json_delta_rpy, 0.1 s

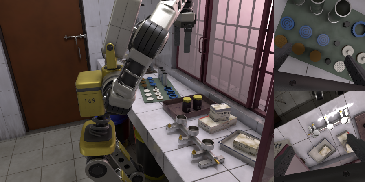R 303 -157 1324, 0 0 -100, 0 100 0, 110. L 320 669 989, 25 5 -97, 22 -98 0, 110. Base. Camera 40 -963 1506, 10 91 -40, 99 -12 -4

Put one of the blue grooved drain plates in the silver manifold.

{"left": {"position": {"x": 6.1, "y": -3.6, "z": -6.4}, "rotation": {"roll": 0.1, "pitch": 0.2, "yaw": 0.0}}}
